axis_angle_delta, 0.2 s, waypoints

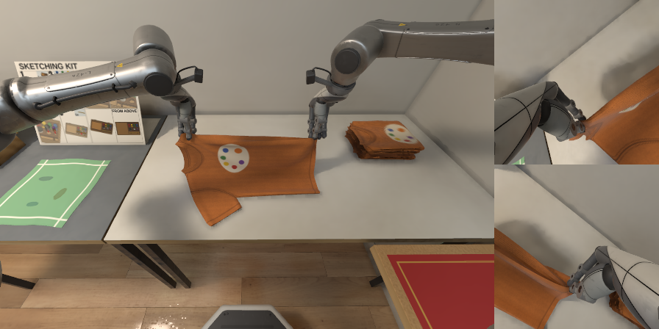R 599 -206 146, -36 0 -93, 93 1 -36, 0, tips 18 47 133, 27 56 136, 3 51 134, -11 48 130. L 600 175 147, -36 0 -93, -93 0 36, 0, tips 17 -40 135, 26 -54 136, 2 -53 135, -11 -50 131. Base. Head 0 46. Camera 136 0 500, 69 0 -72, 0 -100 0

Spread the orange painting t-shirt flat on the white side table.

right position: 2.0 0.0 -2.0; rotation: 0.07 1.00 0.01 0.5; thumb: 0.5 3.8 -2.4; index: -0.9 -2.8 -1.5; middle: 0.3 -1.0 -0.6; ring: 0.0 0.3 0.1
left position: 1.9 0.0 -2.0; rotation: 0.07 0.99 0.14 0.2; thumb: 0.7 -4.5 -2.5; index: -0.8 2.7 -1.4; middle: 0.3 1.2 -0.7; ring: 0.0 -0.2 0.1
base: 0.0 0.0 0.0
